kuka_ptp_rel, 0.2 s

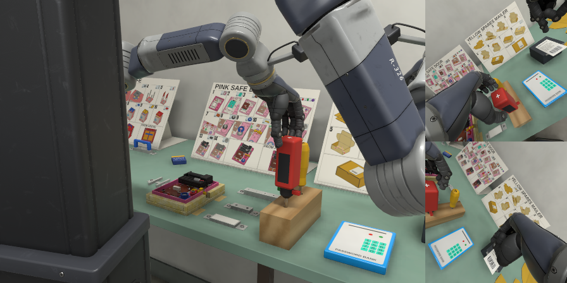R joints 100 36 -55 111 58 -95 -29, 357 -432 261, 0 0 -100, 99 17 0, 0, tips 21 44 81, 17 47 124, 6 44 75, -10 40 66, -22 39 60. L joints -14 60 -80 92 24 -84 78, 357 -205 228, -4 -12 -99, -91 40 -1, 60, tips 15 -9 124, 21 -85 125, 4 -84 126, -13 -85 121, -27 -83 111. Torso joints 705. Base. Camera -414 -250 428, 93 25 -27, 26 -97 -1

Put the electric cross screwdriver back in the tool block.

R: PTP_REL {A1 -0.08, A2 0.13, A3 0.09, A4 0.05, A5 0.10, A6 -0.08, A7 0.14}
L: PTP_REL {A1 -0.54, A2 3.32, A3 3.38, A4 2.00, A5 3.39, A6 -4.14, A7 -1.24}
L: GRIP(60.1)
SET_torso({t1 -0.8})
